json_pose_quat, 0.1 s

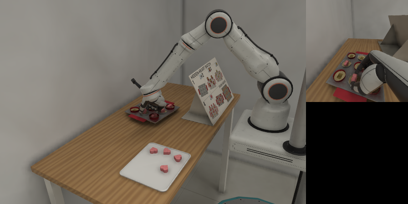R 704 26 928, 57 -9 -82, -14 -99 0, 17, tips 21 37 177, 22 90 178, 10 62 97, -14 58 87, -31 57 78. Base. Camera -13 1084 1558, 48 -77 -42, -86 -51 -4
{"arm": {"position": [0.704, 0.026, 0.928], "rotation": [0.023, 0.951, -0.069, 0.301], "gripper": 0.017, "thumb": [0.021, 0.037, 0.177], "index": [0.022, 0.090, 0.178], "middle": [0.010, 0.062, 0.097], "ring": [-0.014, 0.058, 0.087], "little": [-0.031, 0.057, 0.078]}, "base": [0.000, 0.000, 0.000]}

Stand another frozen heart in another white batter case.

{"arm": {"position": [0.704, 0.026, 0.927], "gripper": 0.018, "thumb": [0.021, 0.036, 0.177], "index": [0.022, 0.091, 0.178], "ring": [-0.014, 0.058, 0.086], "little": [-0.030, 0.057, 0.079]}}
